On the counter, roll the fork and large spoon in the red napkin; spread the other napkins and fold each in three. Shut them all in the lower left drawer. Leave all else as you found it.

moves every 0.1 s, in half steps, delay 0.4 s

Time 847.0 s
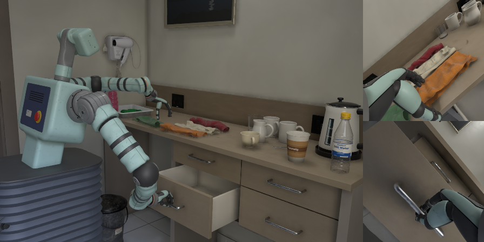C511 R489671623543581540559441555000t513535603i518542605m504538604e470602537 L480580692515599493427507432068t513501605i517421605m503421605e386541709

R480492483
R481492485
R481492485
R481492485t504530482m500494496
R481492485
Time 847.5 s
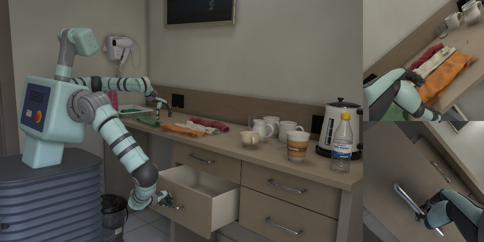C511 R488671622543581540560441555000t513535603i518542605m504538604e469602536 L480580692515599493427507432068t513501605i517421605m503421605e386541709

R481492485
R480492483m498492495e501498492
R481492485e500496494
R488492492
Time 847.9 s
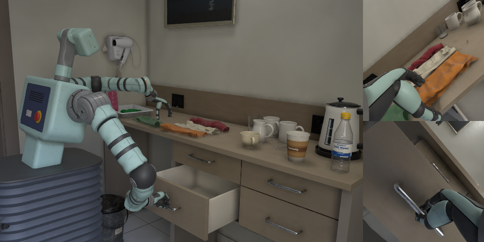C511 R485671619543581540560441555000t513535603i518542605m504538604e468603533 L480580692515599493427507432068t513501605i517421605m503421605e386541709

hold
hold
hold
R489492491
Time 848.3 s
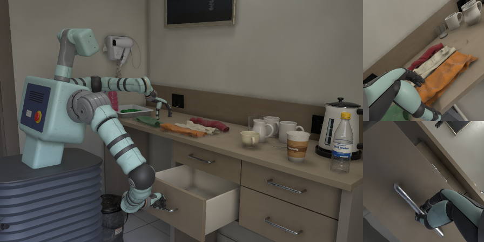C511 R481671616543581540560441555000t513535603i518542605m505538604e467602531 L480580692515599493427507432068t513501605i517421605m503421605e386541709

R481492485
R477492480
R478492482
R485492489
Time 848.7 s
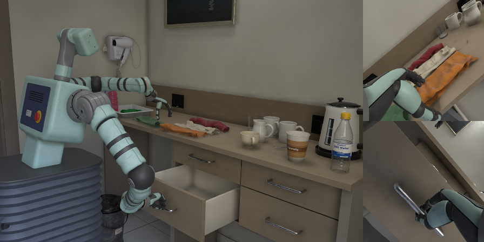C511 R481671616543581540559441555000t513535603i518542605m504538604e467602531 L480580692515599493427507432068t513501605i517421605m503421605e386541709

hold
hold
R489492491
R482492486
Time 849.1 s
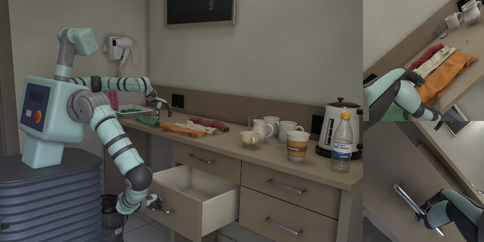C511 R477671612543581540560441555000t513535603i518542605m504538604e464602528 L480580692515599493427507432068t513501605i517421605m503421605e386541709

R478492482
R480492483
R487492488
R493492495
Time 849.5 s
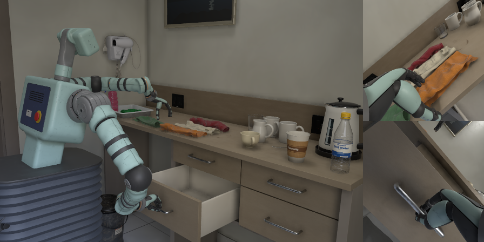C511 R476671611543581540560441555000t513535603i518542605m504538604e464602527 L480580692515599493427507432068t513501605i517421605m503421605e386541709

hold
hold
Rt501516493i498489495m500496498
Rt499500500i500499500m500499500
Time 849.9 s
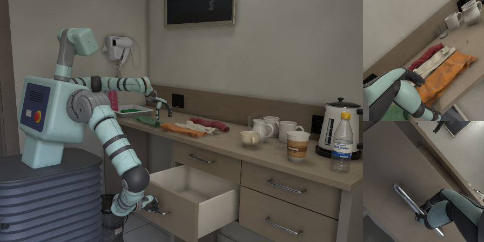C511 R473671609543581540559441555000t513535603i518542605m504538604e463602525 L480580692515599493427507432068t513501605i517421605m503421605e386541709

Rt500499500i501501500m500501500
Rt500499500i503501500m500502500
Rt500499499i501503500m500502499
Rt500499499i500503499m500503499
Rt500493500i500511499m500512501
Rt500484500i500517497m500524501
